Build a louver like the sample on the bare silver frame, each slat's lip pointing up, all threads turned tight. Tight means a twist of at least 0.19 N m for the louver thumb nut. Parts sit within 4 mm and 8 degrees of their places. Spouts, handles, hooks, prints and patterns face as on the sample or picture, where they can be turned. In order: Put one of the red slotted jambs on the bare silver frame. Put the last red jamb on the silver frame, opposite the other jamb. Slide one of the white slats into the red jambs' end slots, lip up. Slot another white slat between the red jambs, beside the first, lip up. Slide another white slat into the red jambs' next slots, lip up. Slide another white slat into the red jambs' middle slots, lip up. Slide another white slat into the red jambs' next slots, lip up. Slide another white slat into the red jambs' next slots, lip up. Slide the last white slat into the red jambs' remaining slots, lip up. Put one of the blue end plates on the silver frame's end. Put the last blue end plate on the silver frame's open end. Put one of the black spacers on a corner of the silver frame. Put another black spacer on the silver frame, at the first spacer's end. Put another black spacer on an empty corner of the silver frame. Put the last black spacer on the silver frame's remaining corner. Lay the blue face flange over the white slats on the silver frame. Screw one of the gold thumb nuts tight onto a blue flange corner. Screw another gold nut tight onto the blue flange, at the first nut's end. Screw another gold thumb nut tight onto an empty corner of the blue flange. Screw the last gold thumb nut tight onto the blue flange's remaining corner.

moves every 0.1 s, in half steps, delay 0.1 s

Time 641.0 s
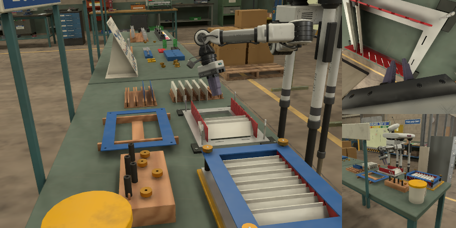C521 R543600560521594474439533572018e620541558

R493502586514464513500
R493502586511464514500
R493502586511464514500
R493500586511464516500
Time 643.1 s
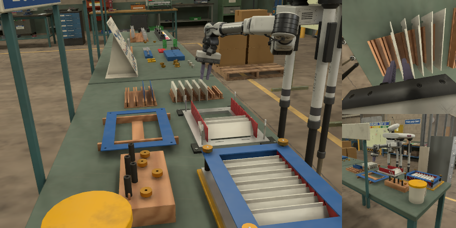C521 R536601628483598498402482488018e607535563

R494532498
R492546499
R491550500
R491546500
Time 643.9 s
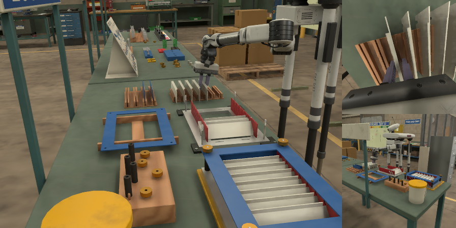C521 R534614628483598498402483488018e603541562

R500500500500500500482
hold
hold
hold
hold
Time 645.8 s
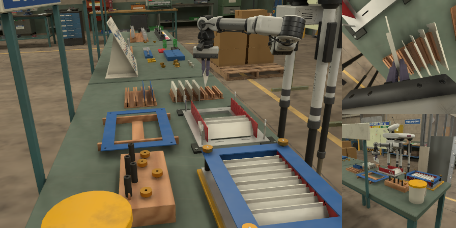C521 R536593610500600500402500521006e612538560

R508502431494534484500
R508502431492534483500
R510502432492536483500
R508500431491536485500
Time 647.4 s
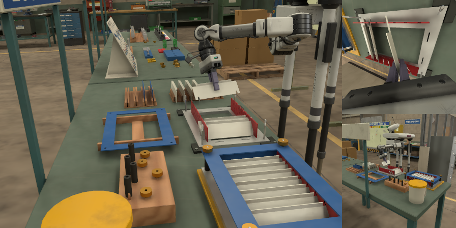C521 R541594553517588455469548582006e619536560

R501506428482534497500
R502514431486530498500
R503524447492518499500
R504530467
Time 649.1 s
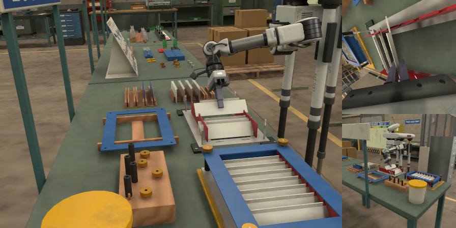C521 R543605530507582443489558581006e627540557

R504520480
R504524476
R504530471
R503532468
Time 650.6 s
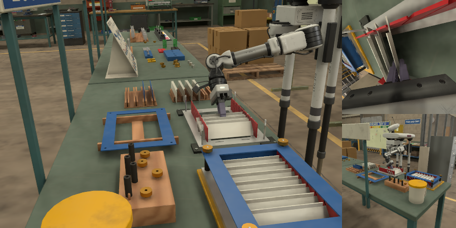C521 R544615520507582443489558581010e628546556

R499492506
R497476516
R495452531
R494426543e500466509
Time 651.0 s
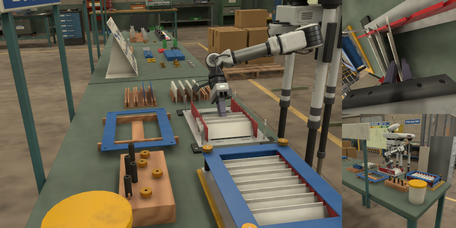C521 R544613521507582443489558581015e628545556

R493426556503492499503
R494450569510480502500
R492480579516470503500
R491496581518464503500
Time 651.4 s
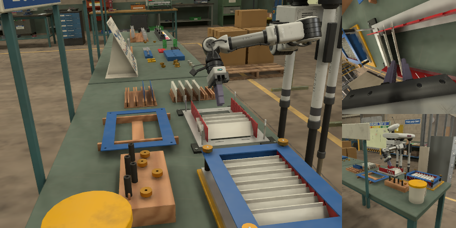C521 R542600533510583445484556582015e626539558

R491502581517464505500
R491502581517464507500
R492502579517464507500
R490502578517464507500e473494506
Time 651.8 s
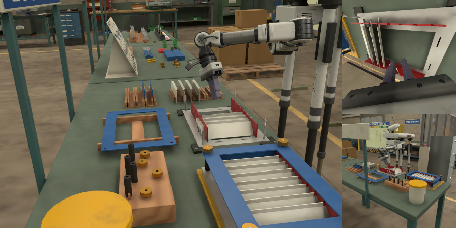C521 R541599549518590460461544581018e619540558

R490504578516464509500e479484508
R489502580515464511500e482488507
R489502580514464513500e486502503
R487500580512464512500e487508501
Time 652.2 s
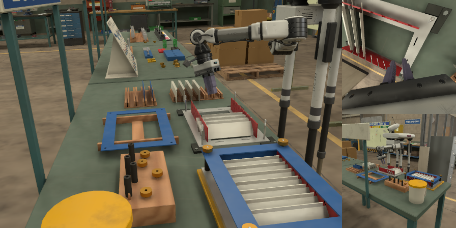C521 R539600565521595475439533573018e615538559

R487500580511464514500
R487502580511464514500
R485502579511464516500
R485502579511464516500
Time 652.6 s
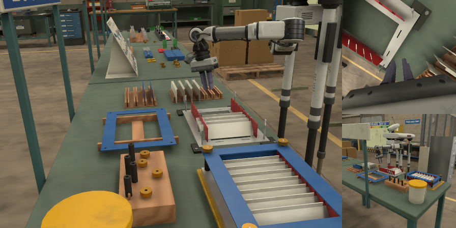C521 R536600582516598487420521557018e613540560

R486500577511464516500
R486500577508464517500e492512499
R484500576505464518500e488520497
R484502576505464518500
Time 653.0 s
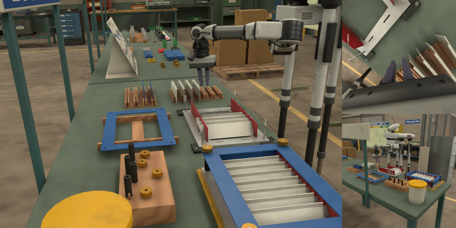C521 R533600597507600497407508536018e611541560

R484500576505464518500
R484500576504464517500
R483500573503464519500
R485502570501464518500
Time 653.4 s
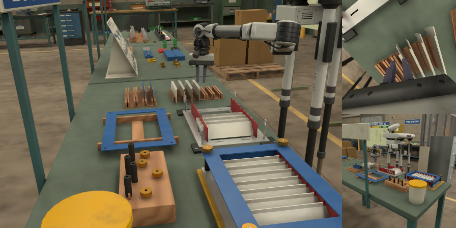C521 R530600613495600500401495512018e607541561

R487502560500470515500
R492504544500478511500
R494504528501486507500
R496502514500492504500
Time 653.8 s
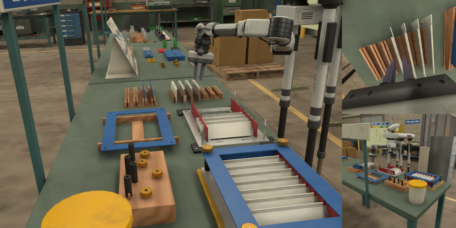C521 R528601625484599498402484491018e602538563

hold
hold
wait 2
R500502500
hold
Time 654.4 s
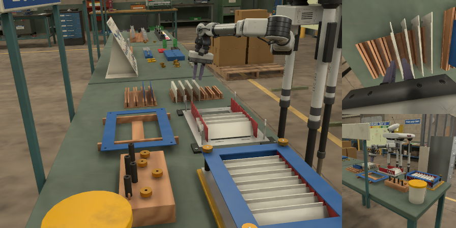C521 R527601627483598498402482487018e601537564

hold
R501500498
hold
hold
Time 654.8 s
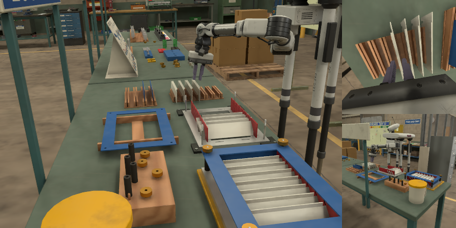C521 R527601627483598498402482487018e601538564

hold
R496516500
R494532499
R492548499
R492552499
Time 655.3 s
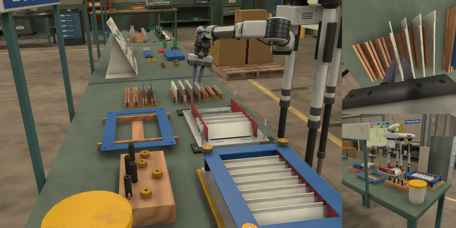C521 R526605627483598498402483487018e600539564

R491546500
R494536499e490524498
R496520500
hold
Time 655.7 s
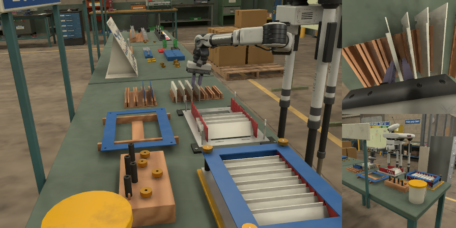C521 R525614627483598498402483487018e598543564

hold
R500500500500500500482
hold
hold
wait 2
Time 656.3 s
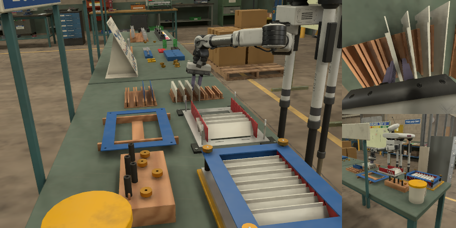C521 R525615627483598498402483487015e597545563

hold
R500496500
R500480500
R501458498
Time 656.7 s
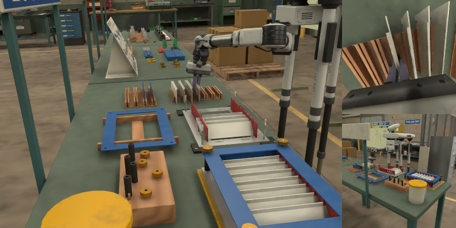C521 R525614627483598498402483487006e597544563

R500430500
R500410496500502500500
R503412484501510494500
R509430465500520489500
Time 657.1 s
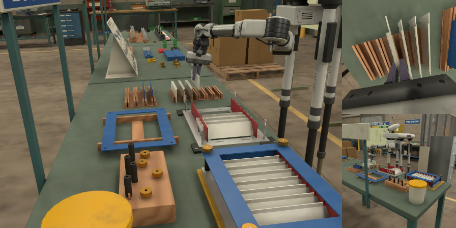C521 R525599626483598498402483488006e600539564

R513462451500530485500
R515486445501534483500
R516502444499534482500
R515504441497534481500
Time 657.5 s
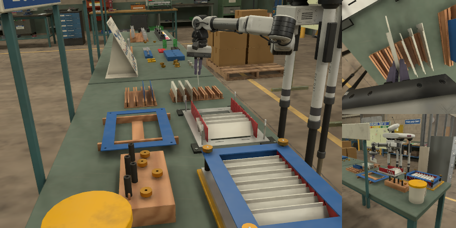C521 R528592616493600501401493509006e604537563

R515504441495536482500
R515502439495536482500e505514493
R515502439494536484500
R515502439494534484500
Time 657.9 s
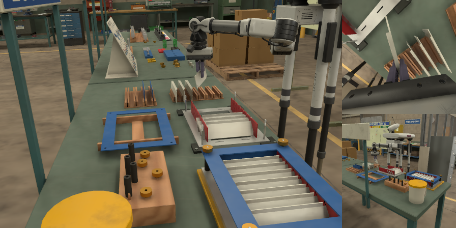C521 R531593604506600498406506533006e606540561

R513502440492534483500
R513500440490534483500
R514500438489536484500
R514500437489536486500
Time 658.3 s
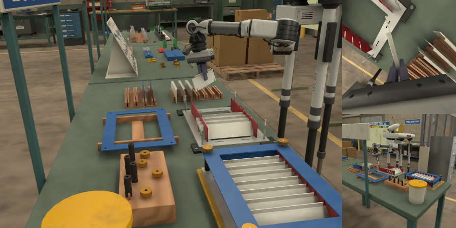C521 R533593592516598490418519554006e607540561

R514502437489536486500
R512502438488534488500
R510500437488534488500
R510500437485536489500
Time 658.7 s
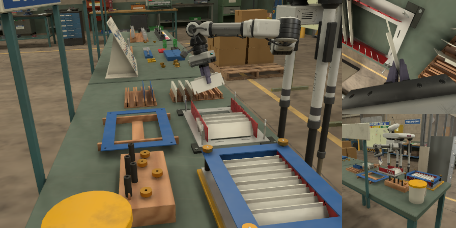C521 R536594579520595477436530570006e609539561

R512500438485536489500
R512500438484536491500
R510500437484534491500
R508500436483534493500
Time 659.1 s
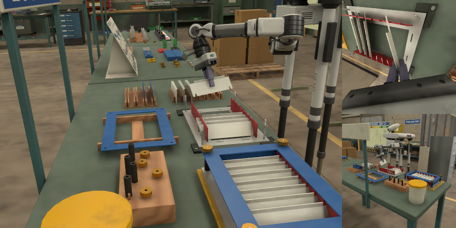C521 R538594566520591462458542580006e612537561

R508500436483534495500
R507502438485536495500
R508508436485534495500
R507516438486530496500e538508493
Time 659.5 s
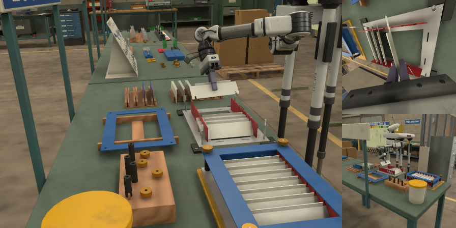C521 R540594553512585448480553582006e618534560

R504524450489518500500
R504528467496508500500
R503522484
R501512492
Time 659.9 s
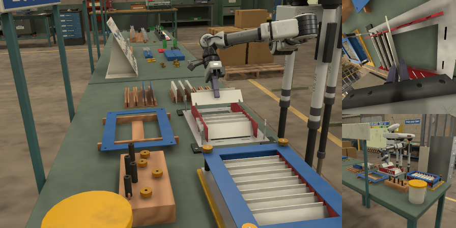C521 R541599544507581442490558581006e624537559

hold
hold
hold
R502506494
R504514486
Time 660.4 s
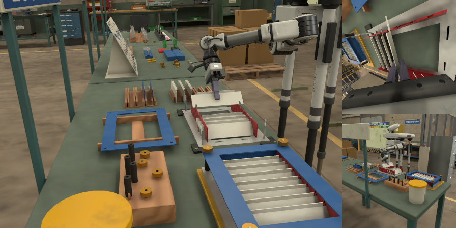C521 R541600543507581442489558581006e624537558

R503518484
R502516486
R502516486
R503516482
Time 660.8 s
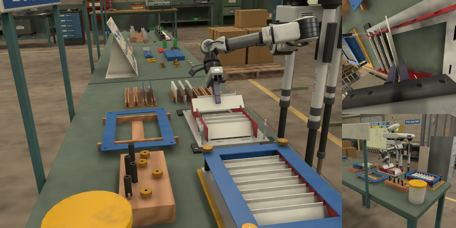C521 R541603540507581442489558581006e625539558

R502518481
R502520481
R502522479
R504524476
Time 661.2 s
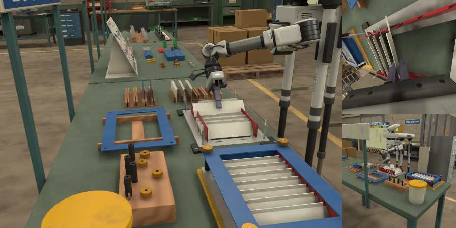C521 R542607536507581442489558581006e625541557

R504528471
R503532468
R503526473
R502520479
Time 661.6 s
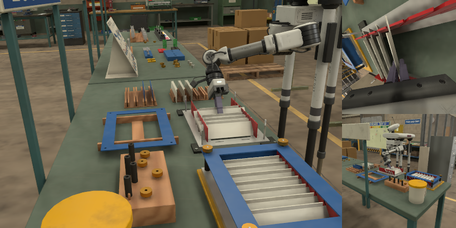C521 R542613530507581442489558581006e626544556

hold
hold
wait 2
R500502500502500501510
R500502500502500501509
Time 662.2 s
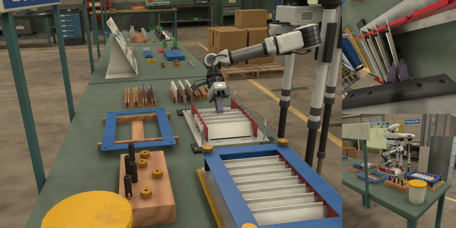C521 R543615528507581442489558580006e626546556

hold
hold
R499490506
R499474517
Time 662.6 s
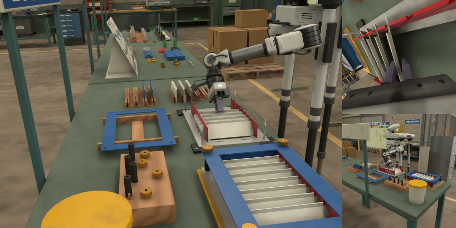C521 R543615528507582443489558581016e627546556

R495450531
R495426541
R491426555502492501503
R491450566508478501500
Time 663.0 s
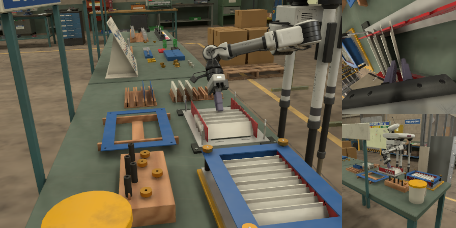C521 R542606534506582443489558581015e626541557

R486480572514468502500
R483496573518464503500
R485502574517464505500
R486502572517464507500
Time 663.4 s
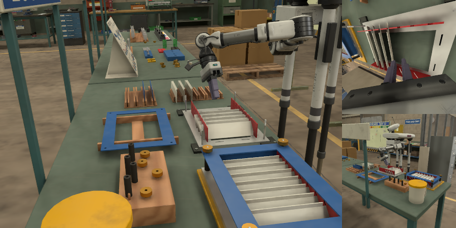C521 R539599548515586452473550582015e619538559

R486502572517464507500
R484502572518464508500e470492509
R483502573516464509500e474486510
R482500573515464511500
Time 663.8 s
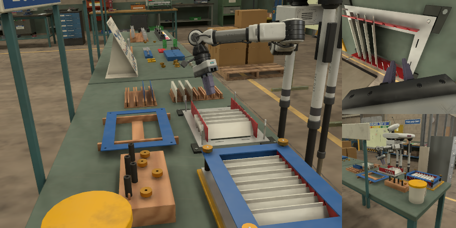C521 R537600563520592467450539578018e612540560

R482502573514464513500
R481504570514464513500
R480502572511464514500
R482500573511464514500
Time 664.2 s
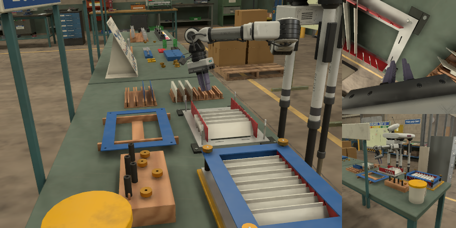C521 R533600578519596482429526565018e608540561

R482500573511464516500
R481502570511464516500
R479502569508464517500
R479500569508464517500
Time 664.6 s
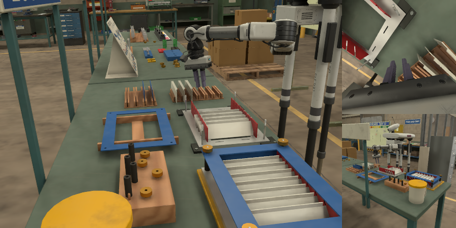C521 R529600592512599493413514547018e606541561

R478500571507464518500e487520499
R477500568505464518500e483524499
R477502568504464517500
R478500567503464519500
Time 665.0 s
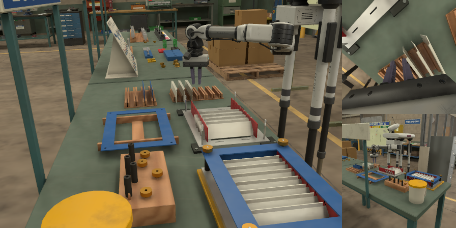C521 R525600606501600499403501523018e603544561

R480500566503464519500
R479500563501466518500
R481504553500470515500
R487506540500478511500
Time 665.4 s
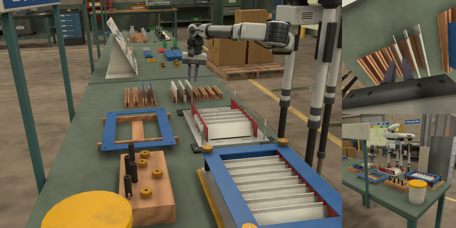C521 R520600620488599500401488499018e598542564

R492504523501486507500
R497502512
R498500504499498502500
hold
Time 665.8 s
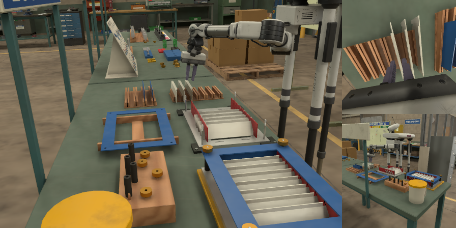C521 R518601626483598498402483487018e595541566

hold
hold
R496516498
R494532499
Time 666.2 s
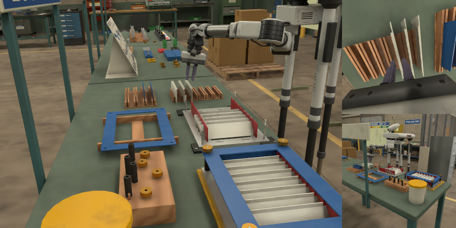C521 R518601626482598498402482487018e595540566

R492548499
R492552499
R492548499
R494536499
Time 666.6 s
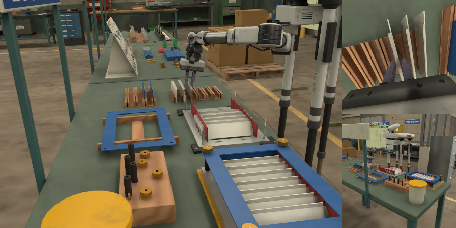C521 R517611625483598498402482487018e593544566

R497520501
R500508500
hold
R500500500500500500482
